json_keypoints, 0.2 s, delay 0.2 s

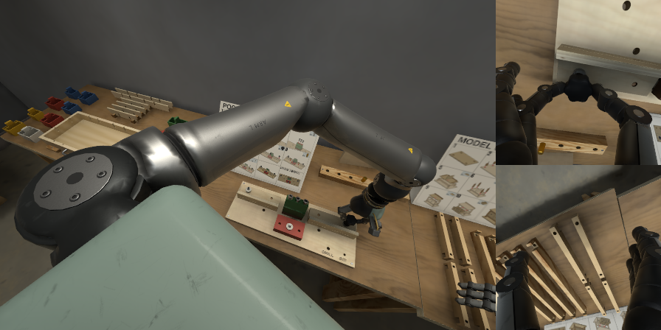R 518 -433 121, 0 0 -100, 0 100 0, 126, tips 0 -75 145, 23 74 147, 0 74 147, -23 74 147. L 541 -57 84, 0 0 -100, -45 89 0, 29, tips 0 24 145, 23 -78 145, 0 -23 146, -23 -84 143. Base. Head 42 53. Camera 111 46 732, 45 41 -80, 67 -75 0
{"right": {"points": [518.3, -433.2, 241.2, 518.5, -506.1, 121.1, 518.2, -360.0, 121.2], "thumb": [0.0, -75.4, 145.1], "index": [23.0, 73.7, 146.7], "middle": [0.0, 73.7, 146.7], "ring": [-23.0, 73.7, 146.7]}, "left": {"points": [540.7, -56.5, 204.4, 530.0, -34.5, 84.4, 552.2, -78.5, 84.5], "thumb": [0.0, 24.4, 144.6], "index": [23.0, -77.9, 144.6], "middle": [0.0, -22.5, 146.1], "ring": [-23.0, -84.0, 143.1]}, "base": [0.0, 0.0, 0.000], "head": [0.728, 0.918]}

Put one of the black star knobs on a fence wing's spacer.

{"right": {"points": [518.7, -432.6, 241.1, 518.8, -505.7, 121.1, 518.5, -359.6, 121.2], "thumb": [0.0, -75.3, 145.1], "index": [23.0, 73.6, 146.8], "middle": [0.0, 73.6, 146.8], "ring": [-23.0, 73.6, 146.8]}, "left": {"points": [540.0, -55.5, 203.8, 546.2, -39.3, 83.8, 534.3, -71.8, 83.8], "thumb": [0.0, 12.7, 141.2], "index": [23.0, -78.0, 144.5], "middle": [0.0, -4.1, 139.8], "ring": [-23.0, -89.3, 139.7]}, "base": [-0.1, 0.0, 0.000], "head": [0.727, 0.918]}
